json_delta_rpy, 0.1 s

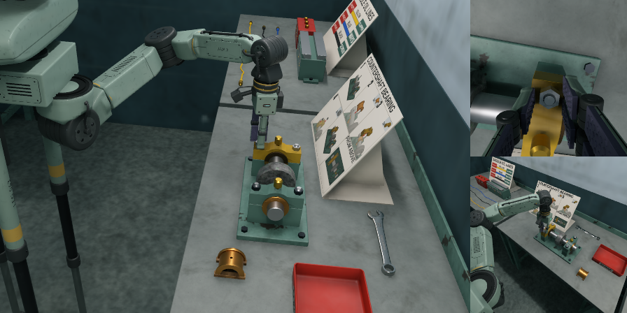R 699 104 987, 0 0 -100, -18 98 0, 28. Base. Camera 683 -1016 1651, -3 84 -55, 99 8 6

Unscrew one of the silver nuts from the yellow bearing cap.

{"arm": {"position": {"x": 0.3, "y": -0.1, "z": -0.4}, "rotation": {"roll": 0.0, "pitch": 0.0, "yaw": -12.4}}}
